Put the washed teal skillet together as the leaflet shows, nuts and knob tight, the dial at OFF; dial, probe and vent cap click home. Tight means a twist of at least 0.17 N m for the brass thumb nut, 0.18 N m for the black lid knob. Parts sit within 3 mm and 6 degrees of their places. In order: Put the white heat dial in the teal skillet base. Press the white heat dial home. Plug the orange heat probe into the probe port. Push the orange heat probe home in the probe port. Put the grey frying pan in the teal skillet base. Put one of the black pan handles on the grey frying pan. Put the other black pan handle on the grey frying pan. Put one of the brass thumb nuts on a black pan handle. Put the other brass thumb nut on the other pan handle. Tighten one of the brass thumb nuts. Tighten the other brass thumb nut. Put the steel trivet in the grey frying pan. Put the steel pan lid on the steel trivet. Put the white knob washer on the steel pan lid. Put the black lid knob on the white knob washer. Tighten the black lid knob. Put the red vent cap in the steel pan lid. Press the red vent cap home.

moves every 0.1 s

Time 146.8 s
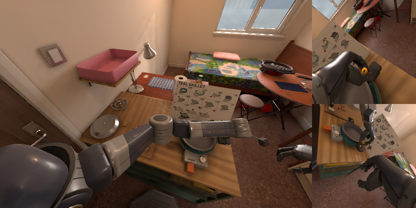C544 R639625283500600500447500585034t515522624i524571625m506571625r490540566l479539560e612602207 L598639325500600501438501422017t515471624i524439625m505439625r490458556l478458551e501588305

L500504498
L500504499
L500504499
L499505499
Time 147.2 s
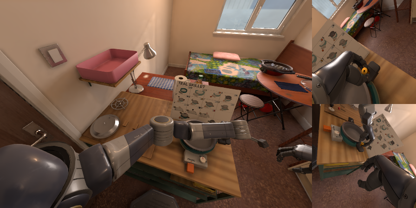C544 R639625283500600500447500585034t515522624i524571625m506571625r490540566l479539560e612602207 L599642325500600501438501422017t515471624i524439625m505439625r490458556l478458551e502588304

L498505499
L498504499
hold
L499500499
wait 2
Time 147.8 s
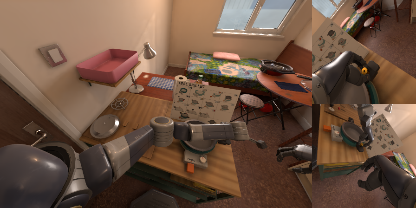C544 R639625283500600500447500585034t515522624i524571625m506571625r490540566l479539560e612602207 L599644325500600501438501422017t515471624i524440625m505439625r490458556l478458551e502589304

Lt500489497i499505498m500505498
L499499499500499500500t500497500i500501500m500501500
Lt500501500i500499500m500499500
L498498499500500500500t500502500i500498500m500498500
L498489499500501500500t501503500i500496500m500497500
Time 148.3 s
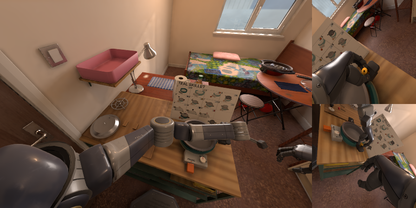C544 R639625283500600500447500585034t515522624i524571625m506571625r490540566l479539560e612602207 L599643325500600501439501421021t515473624i524438625m505437625r490458556l478458551e503589303

L496480499t501505500i500493500m500493500r500500501l500500501
L483477500500503500500t500513500i500484500m500485500r500500503l500502504e485496517
L468482501500505500500i500485500m500485500r500501504l500501503e469502527
L453493503500507500500m501490500r500502507l501502505
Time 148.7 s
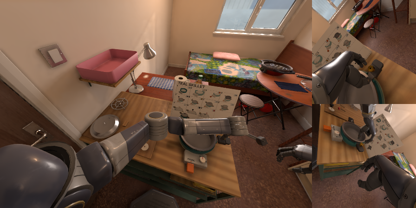C544 R639625283500600500447500585034t515522624i524571625m506571625r490540566l479539560e611602208 L594636325500600502436501423040t515481624i524427625m505426625r490458558l478459553e495588311

L445502502500508500500l500500503
L442505502499508500500r500500504l500500503
L442505501499509500500r500500502l500500502e442518514
L443506501500509501500r500500502e442514510
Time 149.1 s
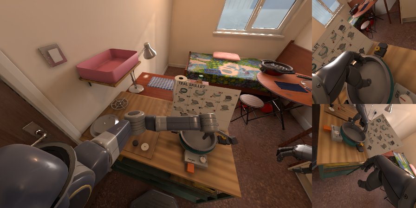C544 R639625283500600500447500585034t515522624i524571625m506571625r490540566l479539560e612602207 L569637327501600501426502432052t515487624i524420625m506420625r490459564l478460558e471597320

L443506502500509501500l501500501e442515503
L442506502499509501500l501500501e441515497
L442506502499509501500e440512493
L442506502499509500500e440509488
